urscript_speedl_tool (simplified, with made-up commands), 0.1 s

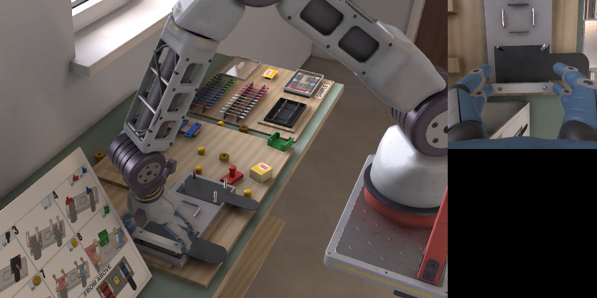R -72 830 927, 15 93 34, 91 0 -41, 97, tips 18 -57 147, 18 57 147, -18 60 146, -18 -60 146. Camera 899, 4 56 83, 100 -6 0

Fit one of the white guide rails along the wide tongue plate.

speedl(in_tool([-0.008, 0.000, 0.020, 0.00, 0.00, 0.00]), a=5)
rq_move(58)
set_thumb([0.000, 0.000, 0.000])
set_index([0.000, 0.000, 0.000])
set_middle([0.000, 0.000, 0.000])
set_ring([0.000, 0.010, 0.000])
